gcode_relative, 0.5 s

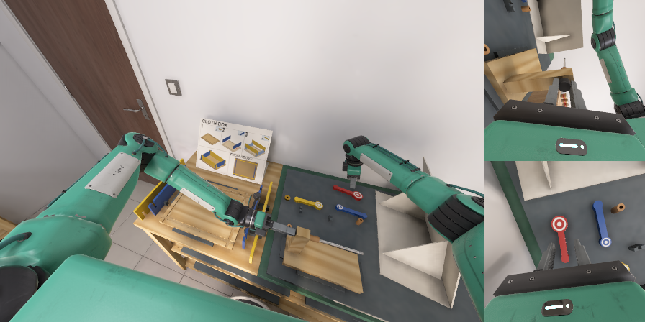R 738 -395 110, -10 -32 -94, -96 30 0, 38. L 400 -90 174, -11 -99 -2, -31 1 95, 22. Base. Camera 138 17 719, 71 16 -69, 22 -98 0

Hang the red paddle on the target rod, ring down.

T1 G91 G1 X8.5 Y-5.2 Z-54.7
T2 G91 G1 X0.4 Y0.2 Z-0.1 A0.0 B0.0 C0.0 S0.4
